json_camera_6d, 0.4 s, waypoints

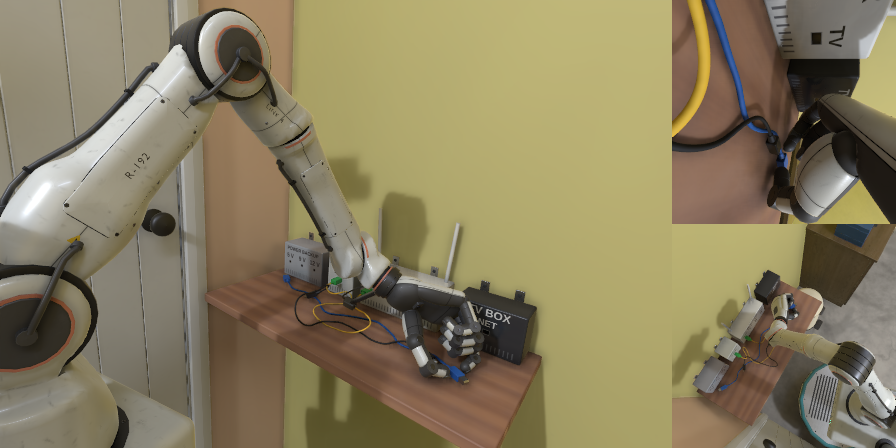R 219 271 650, 27 80 -54, 92 -5 39, 14, tips 23 41 154, 24 91 156, 9 62 105, -14 57 94, -30 55 85. Base. Camera 1228, 5 -97 -23
{"arm": {"position": [0.219, 0.271, 0.650], "rotation": [-0.288, 0.598, 0.748, 0.918, -0.049, 0.393], "gripper": 0.014, "thumb": [0.023, 0.041, 0.154], "index": [0.024, 0.091, 0.156], "middle": [0.009, 0.062, 0.105], "ring": [-0.014, 0.057, 0.094], "little": [-0.030, 0.055, 0.085]}, "base": [0.000, 0.000, 0.000]}

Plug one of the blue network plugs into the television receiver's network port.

{"arm": {"position": [0.219, 0.274, 0.651], "rotation": [-0.290, 0.598, 0.747, 0.918, -0.046, 0.393], "gripper": 0.004, "thumb": [0.024, 0.048, 0.155], "index": [0.025, 0.085, 0.157], "middle": [0.009, 0.062, 0.105], "ring": [-0.014, 0.057, 0.094], "little": [-0.030, 0.055, 0.085]}, "base": [0.000, 0.000, 0.000]}
